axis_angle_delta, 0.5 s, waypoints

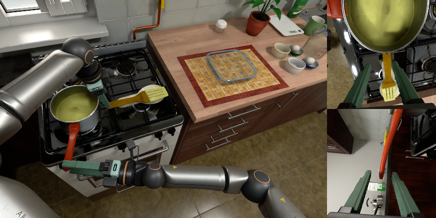R 264 411 132, -6 100 -3, 1 -3 -100, 46. L 507 391 143, 19 -6 -98, 87 47 14, 46. Camera 131 184 673, 57 0 -82, 14 -99 9

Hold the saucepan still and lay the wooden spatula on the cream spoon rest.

right position: 0.2 -7.2 0.3; rotation: -0.98 -0.09 -0.17 0.2
left position: -0.6 0.0 1.2; rotation: -0.40 0.91 0.13 0.3
